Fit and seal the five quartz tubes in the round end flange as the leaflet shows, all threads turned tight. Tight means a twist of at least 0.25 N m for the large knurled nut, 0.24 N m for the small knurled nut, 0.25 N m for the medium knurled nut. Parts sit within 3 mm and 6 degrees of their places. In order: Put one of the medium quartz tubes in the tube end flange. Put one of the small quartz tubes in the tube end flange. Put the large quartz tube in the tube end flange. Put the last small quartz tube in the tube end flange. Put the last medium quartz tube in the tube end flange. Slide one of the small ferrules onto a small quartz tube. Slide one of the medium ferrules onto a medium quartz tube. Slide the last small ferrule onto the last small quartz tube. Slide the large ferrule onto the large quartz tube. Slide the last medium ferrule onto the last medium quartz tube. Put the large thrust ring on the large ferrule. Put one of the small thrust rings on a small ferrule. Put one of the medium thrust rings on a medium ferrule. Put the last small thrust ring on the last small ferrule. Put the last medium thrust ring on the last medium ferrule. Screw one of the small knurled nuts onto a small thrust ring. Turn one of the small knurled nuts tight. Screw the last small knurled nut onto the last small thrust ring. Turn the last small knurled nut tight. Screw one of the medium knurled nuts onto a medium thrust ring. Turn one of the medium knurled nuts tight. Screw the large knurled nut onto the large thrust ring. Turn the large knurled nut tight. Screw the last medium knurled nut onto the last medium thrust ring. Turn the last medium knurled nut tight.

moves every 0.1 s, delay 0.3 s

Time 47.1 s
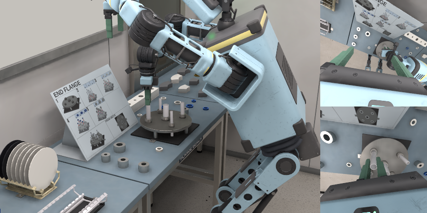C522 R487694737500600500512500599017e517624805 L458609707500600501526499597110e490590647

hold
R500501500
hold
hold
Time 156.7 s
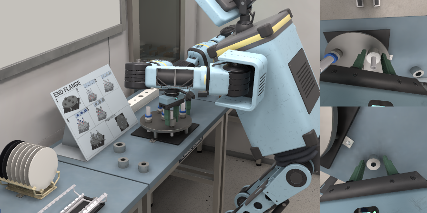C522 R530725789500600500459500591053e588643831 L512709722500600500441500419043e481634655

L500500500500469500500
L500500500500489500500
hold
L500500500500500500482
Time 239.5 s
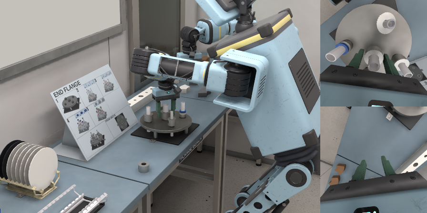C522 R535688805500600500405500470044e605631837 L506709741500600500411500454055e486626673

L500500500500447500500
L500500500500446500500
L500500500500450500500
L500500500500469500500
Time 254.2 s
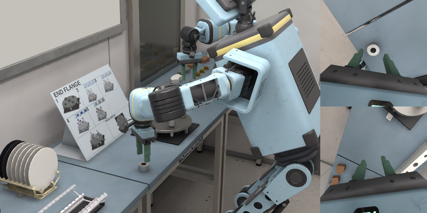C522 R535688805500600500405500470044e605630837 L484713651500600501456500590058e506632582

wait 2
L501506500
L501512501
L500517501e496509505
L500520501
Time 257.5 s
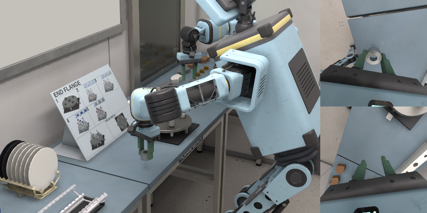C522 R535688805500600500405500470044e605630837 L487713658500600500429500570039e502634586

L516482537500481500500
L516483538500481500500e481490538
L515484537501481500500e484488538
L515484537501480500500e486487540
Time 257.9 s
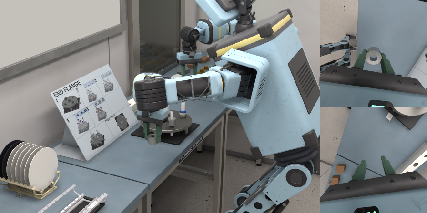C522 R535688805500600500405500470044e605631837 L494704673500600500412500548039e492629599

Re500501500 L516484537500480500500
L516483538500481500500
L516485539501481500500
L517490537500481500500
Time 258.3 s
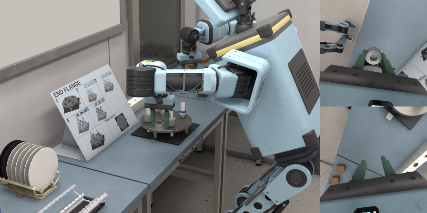C522 R535689805500600500405500470044e605632837 L501697690500600500402500520039e485625617

L516488539500481500500
L516490539500481500500
L517493540501481500500
L518496540501481500500
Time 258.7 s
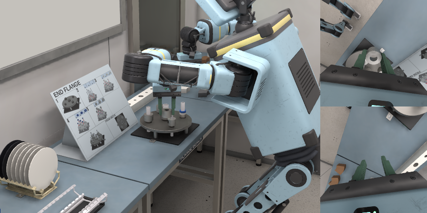C522 R535688805500600500405500470044e605631837 L508691706500600500400500492039e482620636

L517498540500481500500
L517500540500481500500e511497544
L517502540501481500500
L515504537501481500500
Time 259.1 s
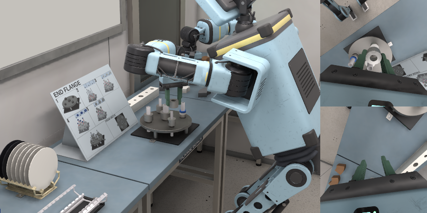C522 R535688805500600500405500470044e605631837 L515687723500600500407500464039e483618655

L513507532501482500500
L509509522500485501500
L506509513500489500500
L503505506501494500500
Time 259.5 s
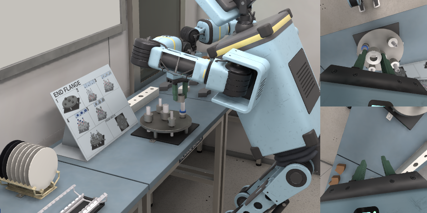C522 R535688805500600500405500470044e605631837 L522688741500600500421500439039e488618674

hold
hold
hold
hold
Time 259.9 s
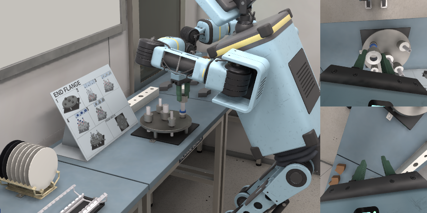C522 R535688805500600500405500470044e605631837 L525692747500600500433500426039e491620681

L500502500
L500506500
L500512500
L500515500
L500513500
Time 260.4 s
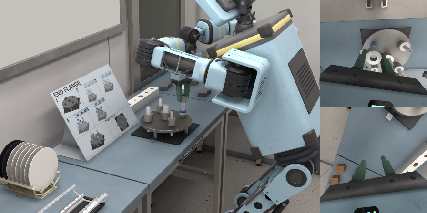C522 R535688805500600500405500470044e605631837 L525692747500600500433500426039e491621681

L500509500
L500508500
L500508500
L500512500
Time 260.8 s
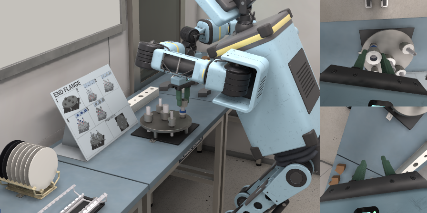C522 R535688805500600500405500470044e605631837 L525698747500600500433500426039e491624681

L500515500
L500516500
L500516500
L500510500
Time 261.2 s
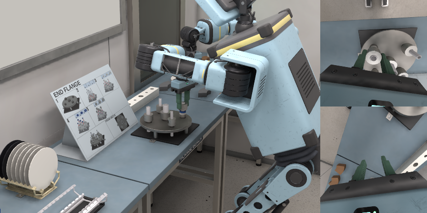C522 R535688805500600500405500470044e605631837 L525702747500600500433500426039e491626682

hold
hold
hold
hold
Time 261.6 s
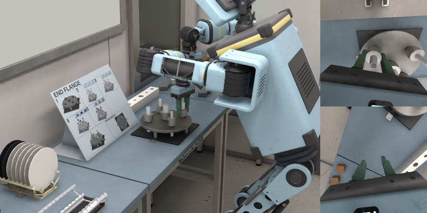C522 R535688805500600500405500470044e605631837 L525708747500600500433500426039e491630683

L500502500500522500500e501497501
L500502500500544500500
L500502500500552500500
L500502500500552500500
L500502500500553500500
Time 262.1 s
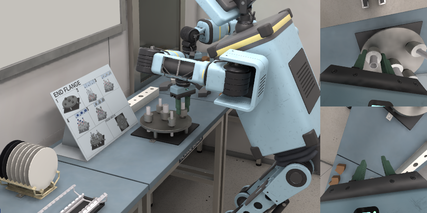C522 R535688805500600500405500470044e605631837 L525708747500600500418500442039e491629683

L500502500500554500500
L500502500500553500500
L500502500500552500500
L501502500500552500500e501499502
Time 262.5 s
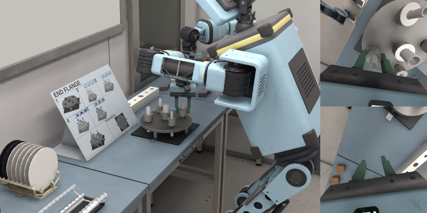C522 R535688805500600500405500470044e605631837 L525708747500600500401500516039e491630682

L501502500500553500500
L501502500500553500500
L501502500500553500500
L501502500500552500500
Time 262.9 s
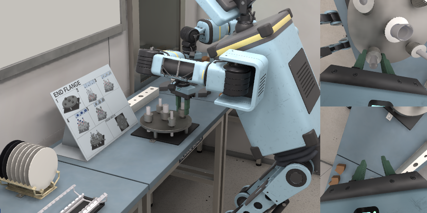C522 R535688805500600500405500470044e605631837 L525708747500600500441500581039e491630682

L501502500500553500500
L501502500500553500500
L501502500500554500500e500499500
L501502500500553500500
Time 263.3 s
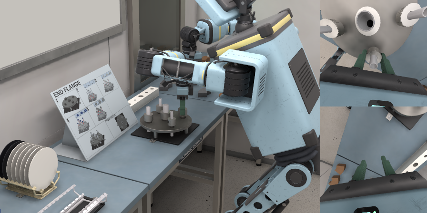C522 R535688805500600500405500470044e605631837 L525708747500600500514500599039e491631682

L501502500500553500500
L501502500500553500500
L501502500500553500500
L500502500500553500500
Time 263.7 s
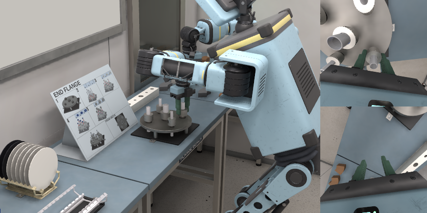C522 R535688805500600500405500470044e605631837 L525708748500600500580500560039e491631682

L500502500500550500500e500499500
L500502500500532500500
hold
hold
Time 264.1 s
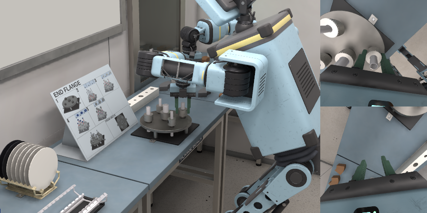C522 R535688805500600500405500470044e605631837 L525708748500600500599500486039e491632682

hold
L500502500500501500510
hold
L500502500500500500500
hold
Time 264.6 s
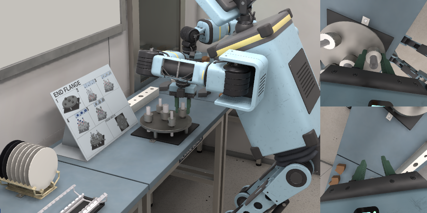C522 R535688805500600500405500470044e605631837 L525708748500600500595500469039e491631682

L500500500500488500500
L500500500500467500500
L500500500500451500500
L500500500500447500500e500497500
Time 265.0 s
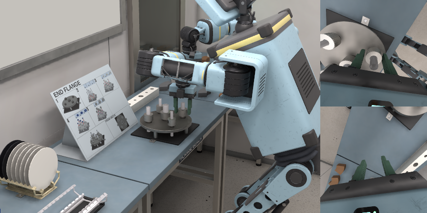C522 R535688805500600500405500470044e605631837 L525709748500600500595500468049e491631683

L500500500500446500500
L500499500500447500500
L501500500500447500500
L500500500500446500500
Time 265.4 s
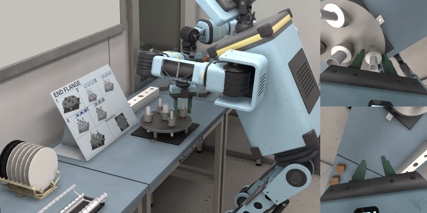C522 R535688805500600500405500470044e605631837 L525709748500600500595500530049e491631683

L500500500500446500500e500499500
L500500500500447500500
L500500500500446500500
L500500500500446500500e500499500
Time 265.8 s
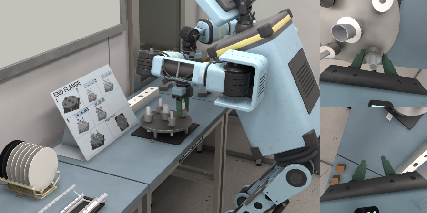C522 R535688805500600500405500470044e605631837 L525708748500600500544500590049e491631683

L500500500500446500500
L500500500500446500500
L500500500500447500500e501496501
L500500500500447501500
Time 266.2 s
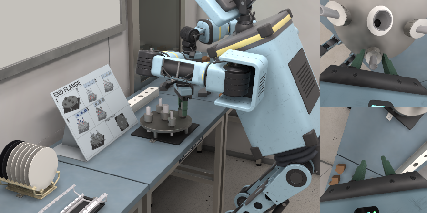C522 R535688805500600500405500470044e605631837 L525708748500600500466500594049e491631683

L500500500500447501500
L500501499500447500500
L500500500500446500500
L500500500500446500500
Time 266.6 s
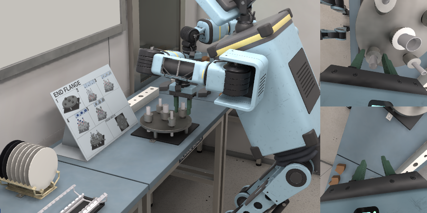C522 R535688805500600500405500470044e605630837 L525708748500600500409500541049e491630683

L500500500500446500500e500497500
L500500500500447500500
L500500500500446500500
L500500500500446500500
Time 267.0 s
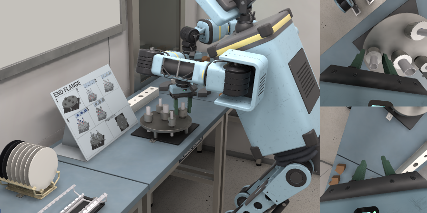C522 R535688805500600500405500470044e605631837 L525708748500600500407500462049e491630683

L500500500500446500500e501497501
L500500500500446500500
L500500500500458500500
L500501500500480500500
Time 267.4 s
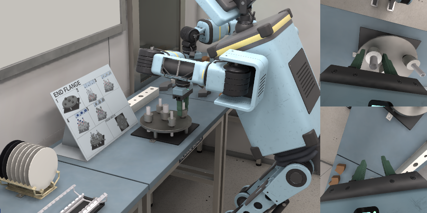C522 R535688805500600500405500470044e605631837 L525708747500600500463500407049e491630683

L500500500
hold
L500500500500500500483
hold
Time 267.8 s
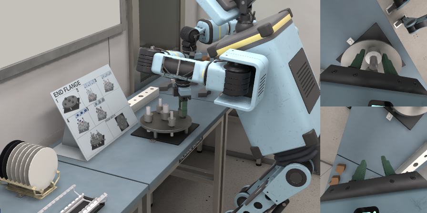C522 R535688805500600500405500470044e605630837 L525709747500600500520500402049e491629683

hold
hold
hold
L500500500500500500492
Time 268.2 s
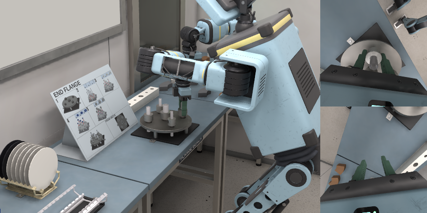C522 R535688805500600500405500470044e605630837 L525709747500600500520500402039e491629683

L500500500500512500500
L500500500500534500500
L500500500500549500500
L500500500500553500500
L500500500500553500500
L500500500500554500500e501498502
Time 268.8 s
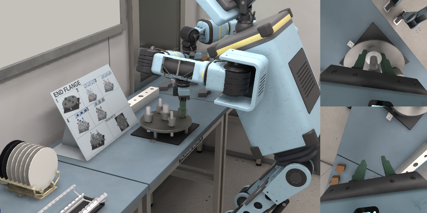C522 R535688805500600500405500470044e605630837 L525709747500600500497500400039e491630683

L500500500500554500500
L500500500500554500500
L500500500500554500500
L500500500500553500500
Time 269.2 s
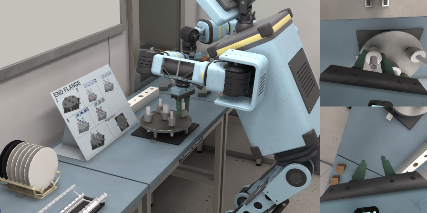C522 R535688805500600500405500470044e605631837 L525709747500600500426500432039e491630683

L500500500500554500500
L500500500500554500500
L500500500500554500500e500498500
L500500500500554500500
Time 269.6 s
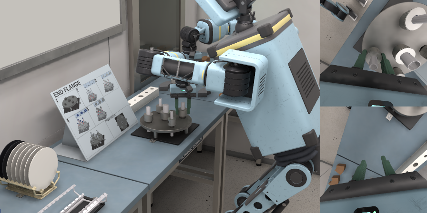C522 R535688805500600500405500470044e605631837 L525709747500600500400500506039e491631683

L501500500500555500500
L501500500500555500500
L501500500500553500500
L501500500500554500500
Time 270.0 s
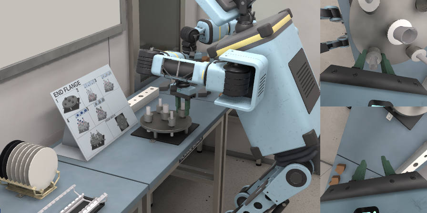C522 R535688805500600500405500470044e605631837 L525709747500600500435500576039e491631683

L501500500500554500500e500498500
L501500500500554500500
L501500500500553500500
L501500500500554500500
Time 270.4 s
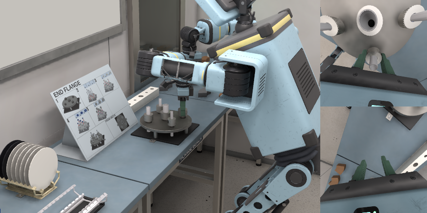C522 R535688805500600500405500470044e605631837 L525709747500600500510500599039e491632682

L501500500500555500500
L501500500500554500500e500498500
L500500500500554500500
L500500500500554500500
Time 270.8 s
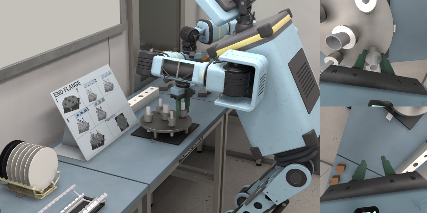C522 R535688805500600500405500470044e605631837 L525709747500600500579500562039e491632682

L500500500500542500500
L500500500500520500500
hold
hold
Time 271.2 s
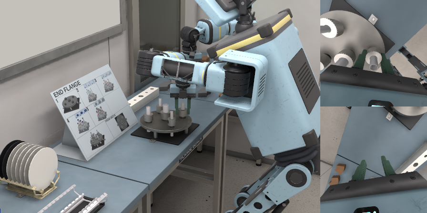C522 R535688805500600500405500470044e605631837 L525709748500600500599500486039e491632682

L500500500500500500510
hold
hold
hold
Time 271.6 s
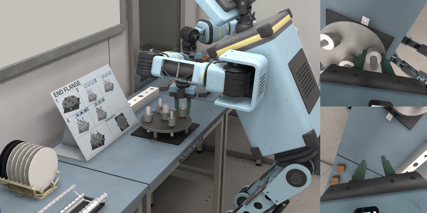C522 R535688805500600500405500470044e605631837 L525709748500600500595500468039e491632682

L500500500500496500500
L500500500500478500500
L500500500500458500500e501497501
L500500500500449500500
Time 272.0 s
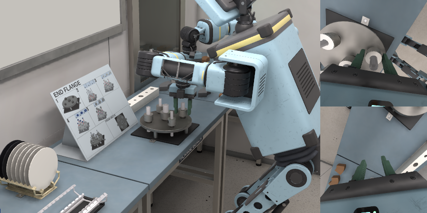C522 R535688805500600500405500470044e605631837 L525709747500600500595500468049e491632682

L500499500500447500500
L500500500500446500500
L500500500500446500500
L500500500500446500500e501498502
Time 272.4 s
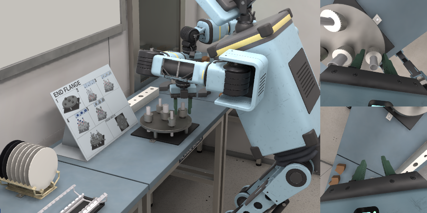C522 R535688805500600500405500470044e605630837 L525709748500600500598500520049e491631683

L500500500500446500500
L500500500500447500500
L500500500500447500500
L500500500500446500500e500498500
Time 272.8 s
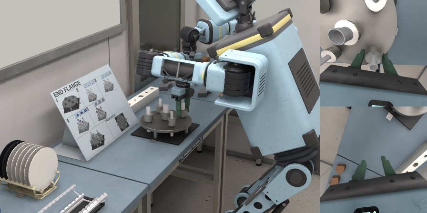C522 R535688805500600500405500470044e605631837 L525709747500600500553500585049e491631683

L500500500500446500500
L501500500500447500500
L500500500500447500500
L500500500500446500500
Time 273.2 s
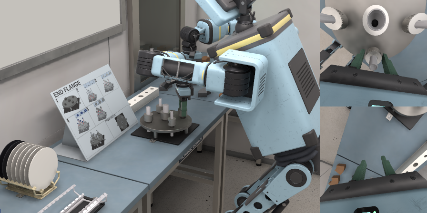C522 R535688805500600500405500470044e605631837 L525709747500600500476500597049e491631683

L500500500500446501500e501496501
L500500500500446501500
L500500500500446500500
L500501499500446500500
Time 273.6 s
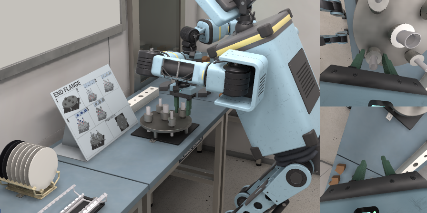C522 R535688805500600500405500470044e605631837 L525709748500600500413501550049e491631683

L500500500500446500500e500498500
L500500500500447500500
L500500500500447500500
L500500500500446500500
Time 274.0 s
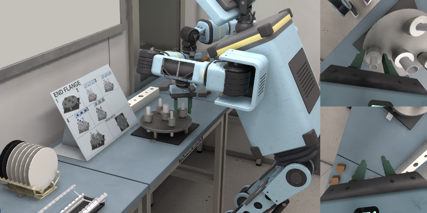C522 R535688805500600500405500470044e605631837 L525709747500600500404500472049e491631683

L500500500500446500500e500497500
L500500500500446500500
L500500500500450501500
L500500500500469500500
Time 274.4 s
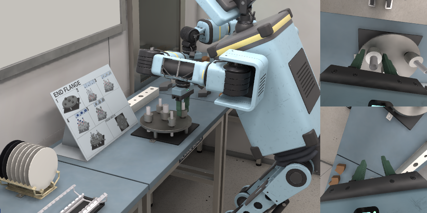C522 R535688805500600500405500470044e605631837 L525709747500600500453500412049e491630683

L500500500500488500500
hold
L500500500500501500483
L500500500
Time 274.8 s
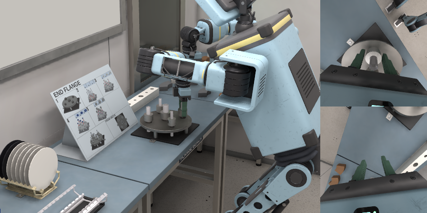C522 R535688805500600500405500470044e605631837 L525709747500600500518500402049e491630683

L500500500500500500500
hold
L500500500500504500500
L500500500500522500492
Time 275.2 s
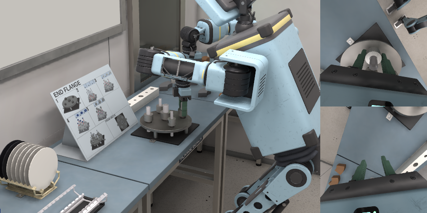C522 R535688805500600500405500470044e605631837 L525709747500600500520500402039e491630683

L500500500500542500500
L500500500500552500500e500499500
L500500500500554500500
L500500500500554500500
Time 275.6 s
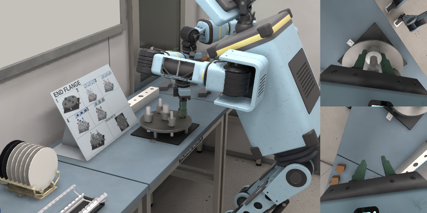C522 R535688805500600500405500470044e605631837 L525709747500600500506500400039e491630683

L500500500500554500500
L500500500500554500500
L500500500500555500500e501498501
L500500500500554500500
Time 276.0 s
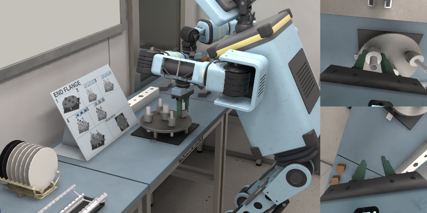C522 R535688805500600500405500470044e605631837 L525709747500600500434500425039e491630683

L500500500500554500500
L500500500500554500500
L500500500500554500500
L500500500500554500500
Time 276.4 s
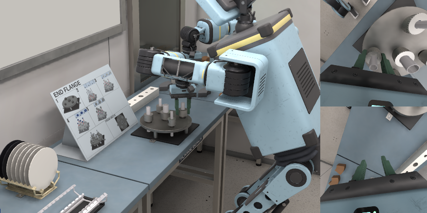C522 R535688805500600500405500470044e605630837 L525709747500600500400500496039e491630683

L501500500500554500500
L501500500500554500500
L501500500500555500500e501497502
L501500500500554500500
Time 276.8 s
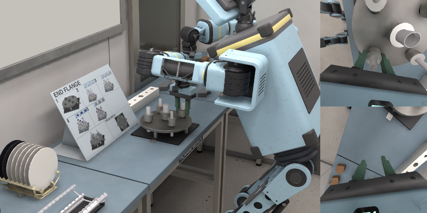C522 R535688805500600500405500470044e605631837 L525709747500600500428500569039e491631682

L501500500500554500500
L501500500500554500500
L501500500500554500500
L501500500500554500500
